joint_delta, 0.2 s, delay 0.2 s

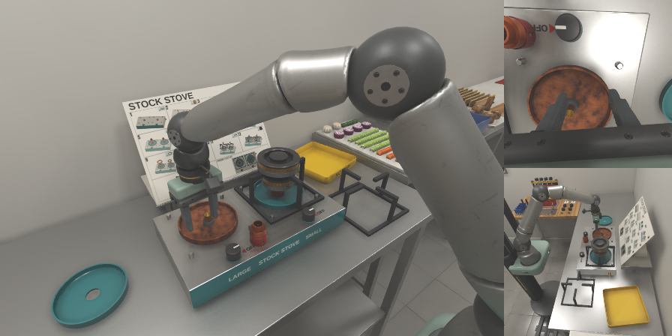R joints -29 32 -3 86 2 63 19, 546 258 139, -1 0 -100, -13 99 0, 57. Torso joints 495. Camera 63 417 569, 73 -46 -51, -54 -84 -2

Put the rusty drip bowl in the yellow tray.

R486589510402497506502500
